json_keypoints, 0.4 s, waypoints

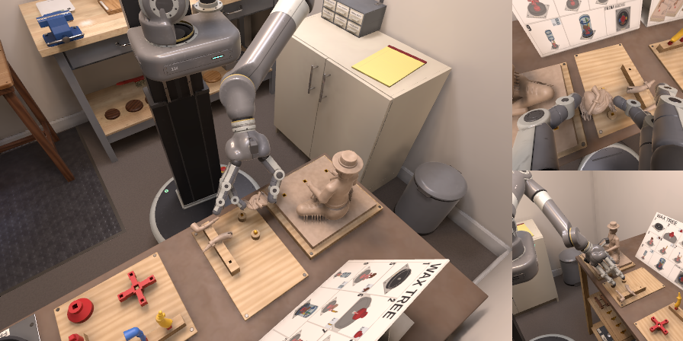R 520 35 100, 67 -15 -73, -23 -97 -1, 56, tips 0 -41 176, 30 105 172, 0 38 178, -30 94 176. Camera 950 -168 774, -58 28 -76, 44 90 -1
{"arm": {"points": [439.9, 53.1, 187.4, 528.7, 71.7, 100.2, 510.9, -2.0, 99.4], "thumb": [0.0, -40.8, 175.6], "index": [30.3, 104.6, 172.4], "middle": [0.0, 38.3, 177.5], "ring": [-30.3, 94.2, 175.9]}}

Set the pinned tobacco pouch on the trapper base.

{"arm": {"points": [405.8, 155.6, 172.7, 492.3, 167.4, 84.9, 477.9, 107.7, 84.1], "thumb": [0.0, -29.3, 173.5], "index": [30.3, 98.1, 175.4], "middle": [0.0, 19.8, 173.5], "ring": [-30.3, 94.2, 175.8]}}
